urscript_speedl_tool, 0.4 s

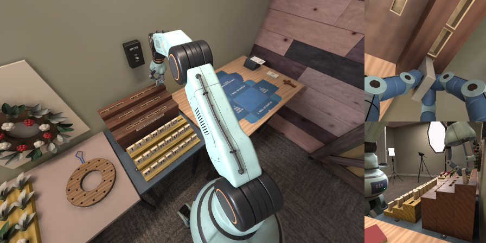R -145 547 719, -13 98 16, -62 -21 76, 5, tips 0 -13 146, 5 8 143, -5 8 143. Base. Camera 790, 0 80 60, 100 0 0

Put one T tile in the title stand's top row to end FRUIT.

speedl(in_tool([-0.001, 0.000, 0.004, 0.01, 0.00, 0.00]), a=5)
rq_move(212)
set_thumb([0.000, 0.000, 0.000])
set_index([0.000, 0.000, 0.000])
set_middle([-0.003, -0.002, -0.001])
set_base([0.000, 0.000, 0.000])
